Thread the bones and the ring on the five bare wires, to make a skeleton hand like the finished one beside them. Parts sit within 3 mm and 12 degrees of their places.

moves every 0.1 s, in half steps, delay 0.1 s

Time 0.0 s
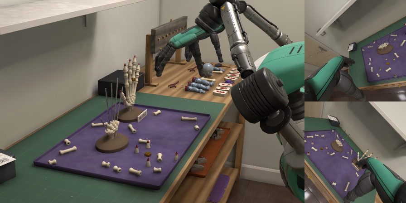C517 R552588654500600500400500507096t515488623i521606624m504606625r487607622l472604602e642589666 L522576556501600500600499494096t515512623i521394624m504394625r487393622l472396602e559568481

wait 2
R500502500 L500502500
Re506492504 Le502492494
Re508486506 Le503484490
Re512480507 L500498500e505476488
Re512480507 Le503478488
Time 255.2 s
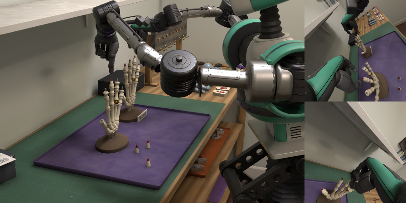C517 R487583674471592527433461563011t515529624i515565625m506544574r490540566l479539560e580553704 L470589615498600501505502400016t515475625i515432625m507456574r490459566l478461560e520570531

hold
R498506496t500498500i500502500 L506498492
R495516490500498500500t500497500i500503500 L511498479e496500470
R495526486500490496500t500497500 L522500461e495502444
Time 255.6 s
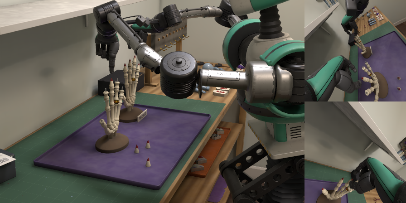C517 R486584673471592527433461563013t515527624i515566625m506544574r490540566l479539560e579552704 L471589613498600501505502400016t515475625i515432625m507456574r490459566l478461560e519572529

R497530484498480494500e507542512 L533500446500500498500e498508428
R501532484498472492500e523536511 L545500436500496496500
R505532486497468490500e540494502 L554502429500490494500
R505534484497466488500 L554498423504478494500
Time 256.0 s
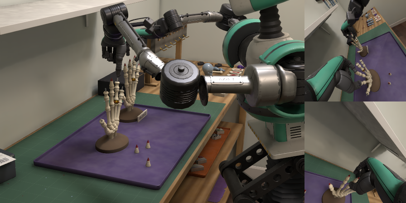C517 R486591670473594521421466550015t515525624i515568625m506544574r490540566l479539560e583556705 L479589601500600501508501400016t515475625i515432625m507456574r490459566l478461560e520575513

R503536478495464486500 L550492417508468492500
R494544464491464484500 L543486412510462493500
R482550453487464485500 L541482404512462493500
R465562450487462489500 L541476396514462495500
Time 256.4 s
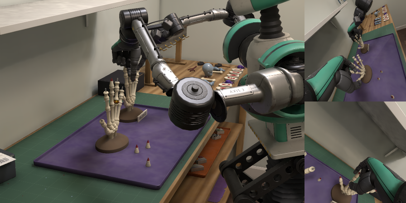C517 R485600663479597509407477530015t515525624i515568625m506544574r490540566l479539560e585555705 L489587583502600508532507405016t515475625i515432625m507456574r490459566l478461560e527580491

R454568454490462493500 L540474390516462495500e574510386
R452566464494460494500 L540476388516464497500e588504387
R457556476500460494500 L542478388516464499500
R463542484504462492500 L544484388516464501500
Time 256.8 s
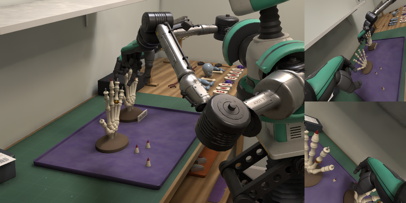C517 R476613655483599500401483503015t515525624i515568625m506544574r490540566l479539560e577572706 L498582562499598520555517418016t515475625i515432625m507456574r490459566l478461560e545582468

R469532486503464490500 L544490386514464503500
R473524485505464488500 L540498386512464505500
R477520485505464486500 L534504388508464506500
R479520483503468486500 L520508391500466502500
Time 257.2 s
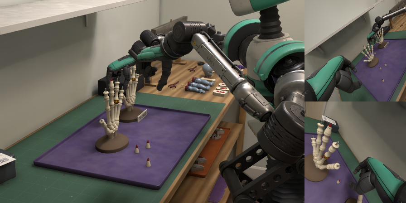C517 R471619652493600500403493477015t515525624i515568625m506544574r490540566l479539560e568588703 L506582539489596527573526437016t515475625i515432625m507456574r490459566l478461560e578575451

R483520485501472488500 L500510392492466496500
R485520487501480490500 L479510401485468489500
R487518489502488494500 L466508416479472483500
R491512490500494498500 L460506426475474479500
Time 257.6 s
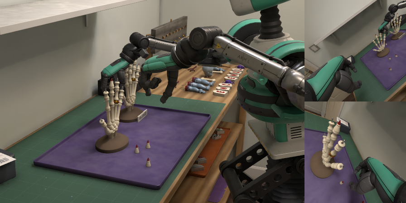C517 R468623649500600500407500463015t515525624i515568625m506544574r490540566l479539560e562595699 L504584519490598516586516452016t515475625i515432625m507456574r490459566l478461560e592566450

L458502430475474479500
L462498432479476485500
R502498500500500500500 L469496436486478491500
L477496445492484494500
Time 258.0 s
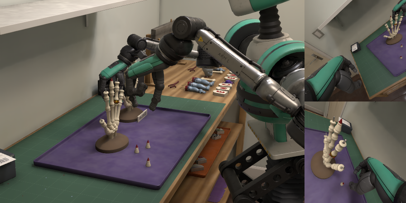C517 R467624648500600500408500462015t515525624i515568625m506544574r490540566l479539560e561595698 L497584506500600503594501465016t515475625i515432625m507456574r490459566l478461560e581573451

R500498500 L486498463
L493500480498498500500
L498500492
hold
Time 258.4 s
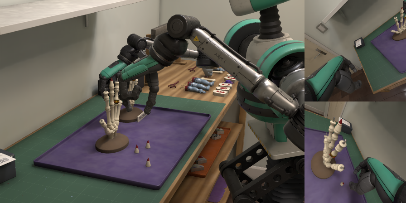C517 R468624648501600500408500461015t515525624i515568625m506544574r490540566l479539560e561595698 L495584499501600500595499470016t515475625i515432625m507456574r490459566l478461560e580574451

hold
R496488506
R491474514
R485450527502500500500
R488432533506498500500
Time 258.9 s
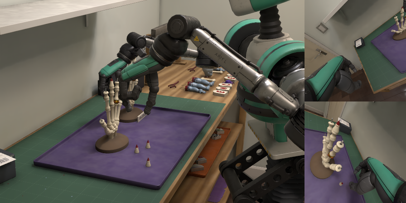C517 R466620650501600500408500461015t515525624i515568625m506544574r490540566l479539560e560594698 L495584499501600500595499470016t515475625i515432625m507456574r490459566l478461560e580574451

R523430515508498502500
R566446491508498502500
R597470469502498500500
R604488453498496498500
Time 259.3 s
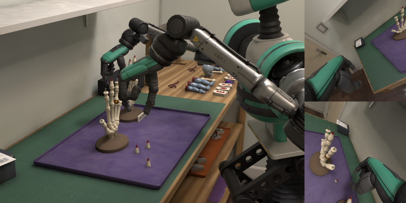C517 R473608652499600505408501460015t515525624i515568625m506544574r490540566l479539560e565587702 L494584499501600500595499470016t515475625i515432625m507456574r490459566l478461560e580574451

R593504433490490495500
R574514418486482493500
R549522405484472493500
R531528396486464495500
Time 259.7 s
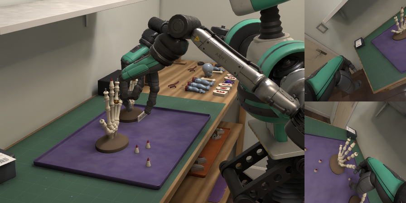C517 R491609638502600499412501452015t515525624i515568625m506544574r490540566l479539560e572581705 L495584499501600500595499470016t515475625i515432625m507456574r490459566l478461560e580574451

R520534391492462494500
R516536389500464496500
R516538387506464498500
R518540387508466500500
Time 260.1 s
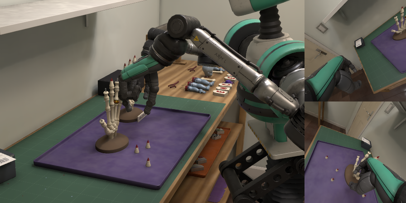C517 R495616615506600496427502431015t515525624i515568625m506544574r490540566l479539560e556599694 L495584499501600500595499470016t515475625i515432625m507456574r490459566l478461560e580574451

R518548393508466502500
R519556399504468504500
R519564405500468508500
R519568407497468510500
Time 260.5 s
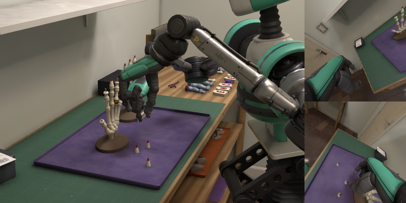C517 R499627594505600503446505416015t515525624i515568625m506544574r490540566l479539560e546610681 L495584499501600500595499470016t515475625i515432625m507456574r490459566l478461560e580574451

R516564413494470508500
R512558423494474504500
R508546452496484502500
R503536478
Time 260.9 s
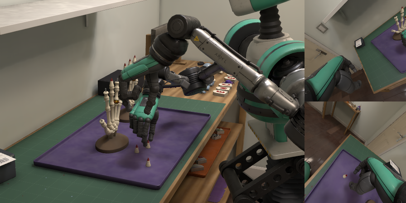C517 R502640577500600501464501407015t515525624i515568625m506544574r490540566l479539560e543617672 L495584499501600500595499470016t515475625i515432625m507456574r490459566l478461560e580574451

R500518496500498502500
R500506500
hold
hold
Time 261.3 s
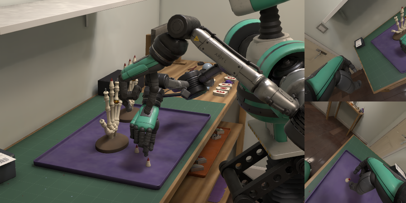C517 R502643575499600501466501406015t515525624i515568625m506544574r490540566l479539560e544617671 L495584499501600500595499470016t515475625i515432625m507456574r490459566l478461560e580574451

R500518500498502498500
R500536502
R502542502
R500532500
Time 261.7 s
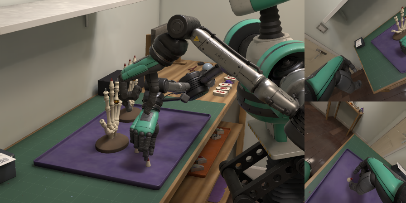C517 R502649575500600500465500406015t515525624i515568625m506544574r490540566l479539560e546619672 L495584499501600500595499470016t515475625i515432625m507456574r490459566l478461560e580574451

R500520500
R500510500
R500504500
hold
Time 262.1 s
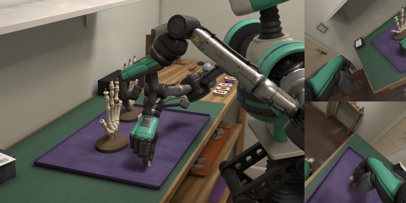C517 R502652575500600500465500406015t515525624i515568625m506544574r490540566l479539560e547620672 L495584499501600500595499470016t515475625i515432625m507456574r490459566l478461560e580574451

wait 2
Rt500506500i500495500
hold
Rt500506500i500495500
Rt500505500i501495500
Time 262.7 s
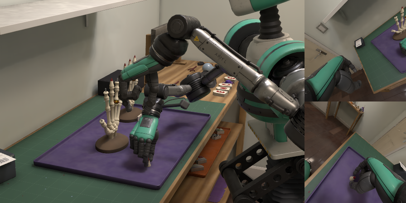C517 R502652575500600500465500406010t515529624i515564625m506544574r490540566l479539560e547620672 L495584499501600500595499470016t515475625i515432625m507456574r490459566l478461560e580574451

Rt500504500i501495500
Rt500504500i501495500
Rt500504500i500495500
Rt500501500i500498500
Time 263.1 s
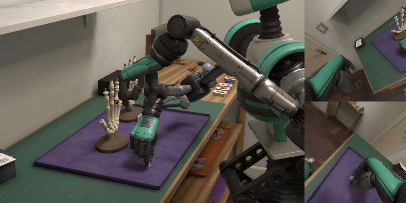C517 R502652575500600500465500406002t515535625i516559626m506544574r490540566l479539560e547620672 L495584499501600500595499470016t515475625i515432625m507456574r490459566l478461560e580574451

Rt500504498i500495498m500500499l500500499
Rt501508497i501493497m500500497r500500497l500500497
hold
Rt501509498i501493498m500500497r500500497
